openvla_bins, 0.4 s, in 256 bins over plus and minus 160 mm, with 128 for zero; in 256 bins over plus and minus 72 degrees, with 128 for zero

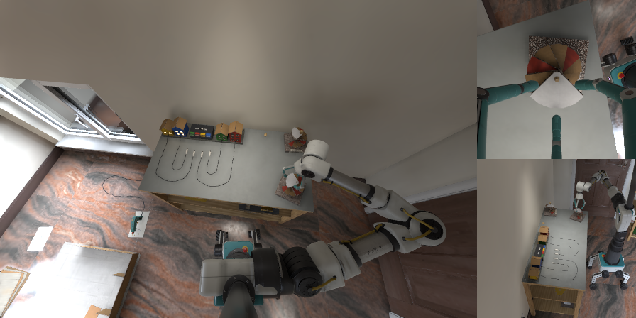R 296 109 862, 1 46 89, -80 53 -27, 65, tips 0 -39 200, 34 20 200, -33 19 200. Base. Camera 966, -1 -46 -89

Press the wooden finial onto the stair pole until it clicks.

116 78 136 128 130 132 56 128 136 127 120 123 126 136 124 126 128 128 128
